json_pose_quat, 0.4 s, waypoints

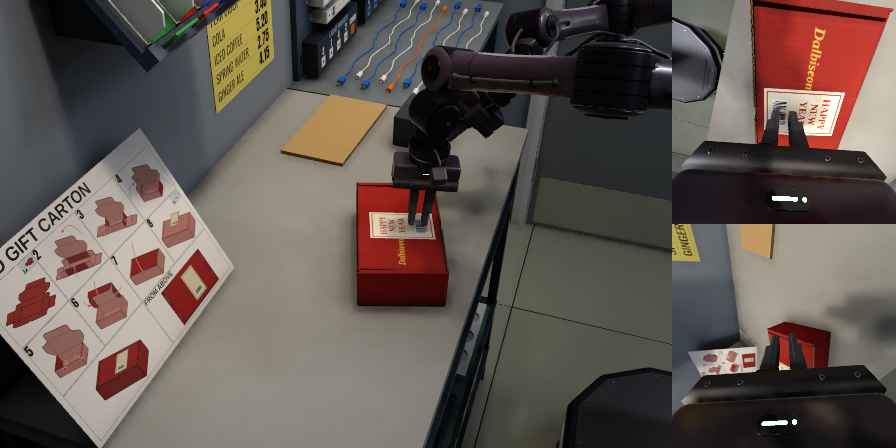R 623 45 152, 67 21 -71, -67 -21 -71, 12. L 610 222 92, 7 2 -100, 95 30 7, 12. Base. Camera 392 1298 891, 26 -76 -60, -95 -32 -1
{"right": {"position": [0.623, 0.045, 0.152], "rotation": [0.308, -0.745, 0.546, -0.227], "gripper": 0.012}, "left": {"position": [0.610, 0.222, 0.092], "rotation": [0.021, 0.590, 0.806, 0.028], "gripper": 0.012}, "base": [0.000, 0.000, 0.000]}

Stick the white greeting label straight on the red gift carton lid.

{"right": {"position": [0.623, 0.045, 0.153], "rotation": [0.308, -0.745, 0.546, -0.228]}, "left": {"position": [0.601, 0.219, 0.080], "rotation": [0.021, 0.590, 0.807, 0.027]}}
